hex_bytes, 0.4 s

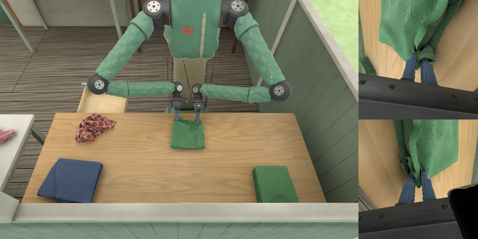R -9 1262 892, 0 69 -73, 0 -73 -69, 14. L 132 1261 876, 1 68 -73, -1 73 68, 11. Base. Camera 2116, 0 82 57, 100 -1 0

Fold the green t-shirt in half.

8018077FB800800800D3B7FD7F97F9800800800D39800800800
